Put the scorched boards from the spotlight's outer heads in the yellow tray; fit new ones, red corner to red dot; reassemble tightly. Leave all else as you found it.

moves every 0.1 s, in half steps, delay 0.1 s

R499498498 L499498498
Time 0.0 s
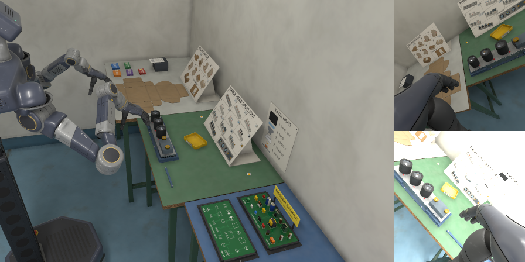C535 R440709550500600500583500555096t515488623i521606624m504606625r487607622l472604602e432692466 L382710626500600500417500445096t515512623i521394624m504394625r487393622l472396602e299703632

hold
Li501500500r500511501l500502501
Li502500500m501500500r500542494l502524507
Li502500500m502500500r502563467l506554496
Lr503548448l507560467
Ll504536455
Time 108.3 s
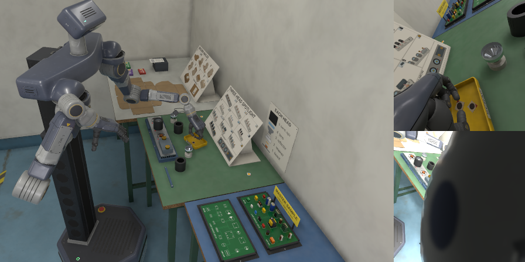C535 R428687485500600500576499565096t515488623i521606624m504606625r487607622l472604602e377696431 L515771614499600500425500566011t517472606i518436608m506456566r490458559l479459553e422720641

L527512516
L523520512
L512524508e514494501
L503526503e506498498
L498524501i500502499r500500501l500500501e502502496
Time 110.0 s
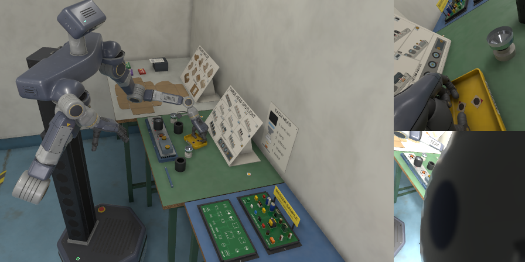C535 R428687485500600500576500565096t515488623i521606624m504606625r487607622l472604602e377696431 L520775617500600500425500566017t517476607i518432608m506456567r490459559l478460554e426718642

L499438511500492500500m500501504r500502503l501501504
L501438528500482500500m500501505r500502503
L503442547500470500500m500500504r500501503l501501503
L504452573500454500500m500500503l500500502e480490517
L505460593500438500500r500500502e479492515
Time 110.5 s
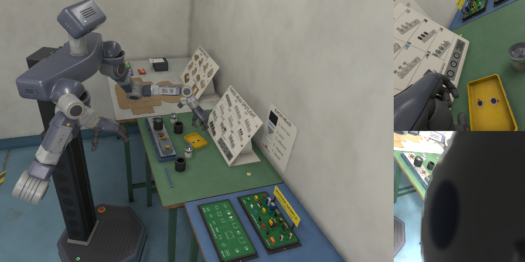C535 R428687485500600500576499565096t515488623i521606624m504606625r487607622l472604602e377696431 L521759628500600500411500546017t517476607i518431608m506456573r490460564l479461558e423716646

L507472604500432500500l500500501
L506482608500430500500r500499501
L507492610500426500500r500499501
L507502610500426500500
L507512607501428502500e518494503
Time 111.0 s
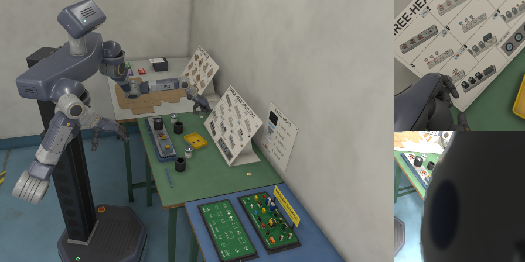C535 R428687485500600500576499565096t515488623i521606624m504606625r487607622l472604602e377696431 L523755657500600499402500479017t517476607i518431608m506457574r490460566l479461559e421716646

L506522605503428500500e527490504
L506534600503434500500e533490498
L506544587502442499500e539490496
L503552563502458499500
L501556538501474502500
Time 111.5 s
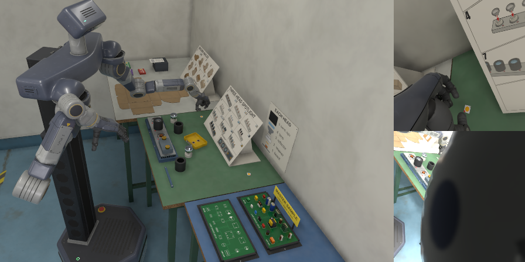C535 R428687485500600500576499565096t515488623i521606624m504606625r487607622l472604602e377696431 L525765683500600499429499430017t517476607i518431608m506457574r490460566l479461559e430713646

L500550518501486502500
L500536506
L497520500
hold
hold
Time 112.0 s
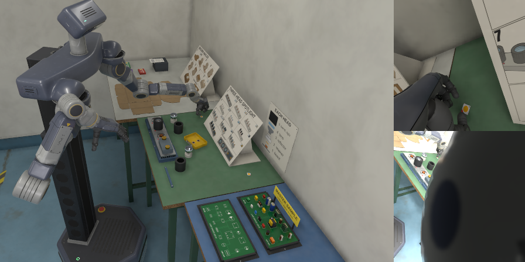C535 R428687485500600500576499565096t515488623i521606624m504606625r487607622l472604602e377696431 L526774685499600499434499425017t517476607i518431608m506457574r490460566l479461559e433713645

hold
hold
L499498498
hold
L499498498
L499498498
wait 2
L497512503502506499500
L495524504502512499500
L494526502502510499500
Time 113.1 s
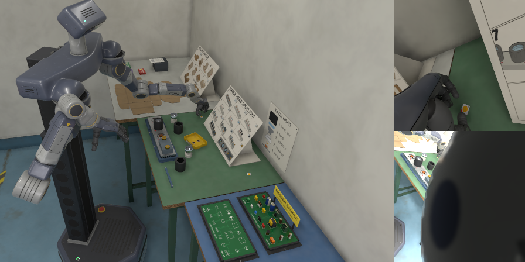C535 R428687485500600500576500565096t515488623i521606624m504606625r487607622l472604602e377696431 L526776685500600500431500427017t517476607i518431608m506457574r490460566l479461559e432714644

L496518501
L498514501
L500510500
L499504498499500498500
Li499499500
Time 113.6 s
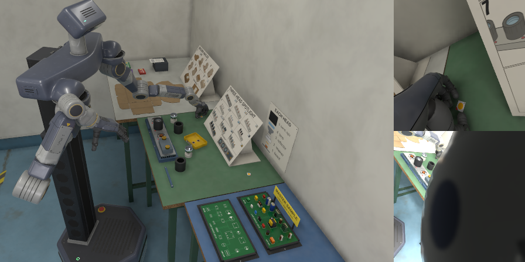C535 R428687485500600500576499565096t515488623i521606624m504606625r487607622l472604602e377696431 L525780686500600501429501430017t517476607i518432608m506457574r490460566l479461559e432714644

hold
Lt501496500i500504500
Lt501495500
Li501505500
Li500505500
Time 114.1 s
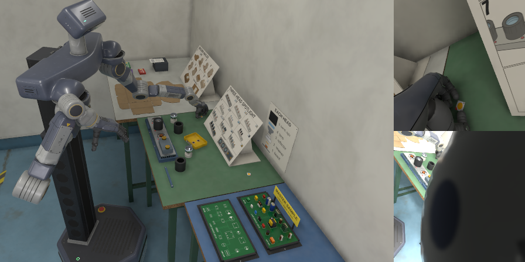C535 R428687485500600500576499565096t515488623i521606624m504606625r487607622l472604602e377696431 L525780686501600500429501430011t517472606i518435607m506457574r490460566l479461559e432714644

Lt500498500
Lt500501500i500501500
L497502500t500499499i500503499m500500499r500500499l500500499
Lt500496498i501505498m500500497r500500497l501500497
Li501505498m500500497
Lt500494498i501507498m500500497r500500497l501500497
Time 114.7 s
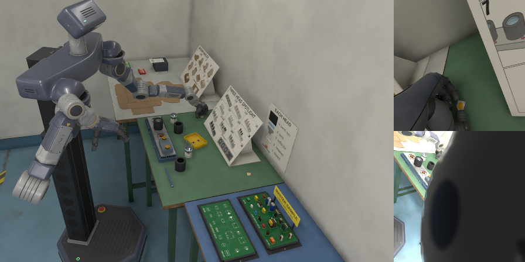C535 R428687485500600500576499565096t515488623i521606624m504606625r487607622l472604602e377696431 L525780686501600500429501430010t517471607i518436608m506457571r490460563l479461557e432714644

Lm500500497r500500497
Li501507497m500500497l500500498
Lm500500497r500500497l500500498
hold
L497496500m500500497r499499497l500499498
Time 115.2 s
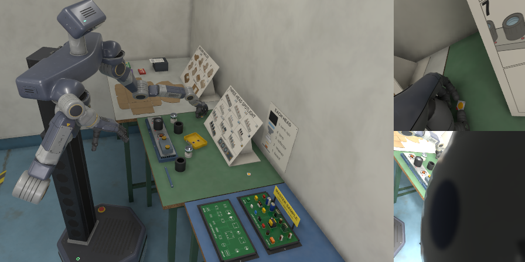C535 R428687485500600500576499565096t515488623i521606624m504606625r487607622l472604602e377696431 L525780686501600500429501430010t517471607i518436608m506457567r491460559l479461554e432714644

L497490500
L497474500t500495497m500500497l500499498
L496460501t500497498i501504498m500499498r500499499l500499499
L485452507500494500500t500498498m500499500r500498500l500499500e483496514
L470448515500486500500m500500502r500499501l500500501
